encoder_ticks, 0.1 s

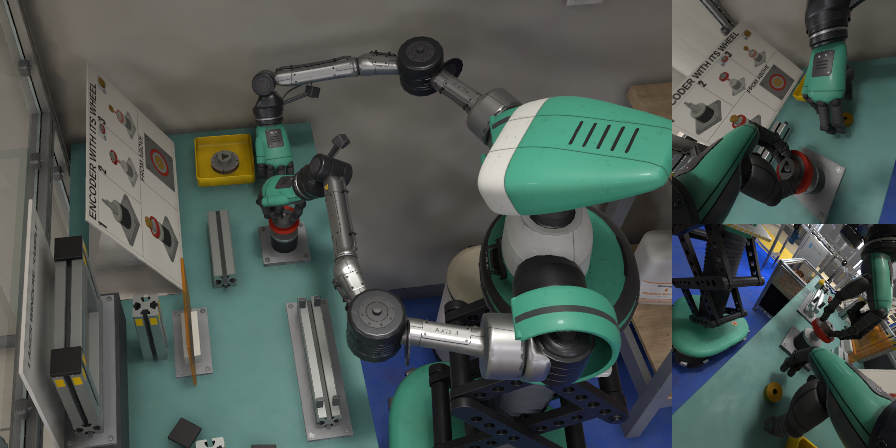R joints 97 54 -101 62 132 -87 -103, 524 -335 39, 1 0 -100, -27 96 0, 68, tips 15 5 125, 23 88 125, 6 88 125, -10 40 66, -22 39 60. L joints 96 0 -87 81 56 -74 64, 512 -182 109, -1 -1 -100, -93 36 0, 25, tips 16 -25 124, 24 -64 125, 6 -65 125, -10 -41 61, -21 -40 55. Torso joints 240. Base. Camera 437 942 1502, -2 -62 -78, -100 -2 4
3149,2668,901,2753,3545,1062,874,68,15,5,125,23,88,125,6,88,125,-10,40,66,-22,39,60,3139,2044,1055,2965,2683,1204,2773,25,16,-25,124,24,-64,125,6,-65,125,-10,-41,61,-21,-40,55,240,0,0,2048

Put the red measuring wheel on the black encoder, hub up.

3148,2667,901,2752,3545,1062,873,68,15,6,125,23,87,126,6,88,125,-10,40,66,-21,39,59,3140,2045,1042,2964,2683,1216,2780,9,17,-38,122,23,-59,124,6,-61,124,-10,-42,60,-21,-40,54,240,0,0,2048
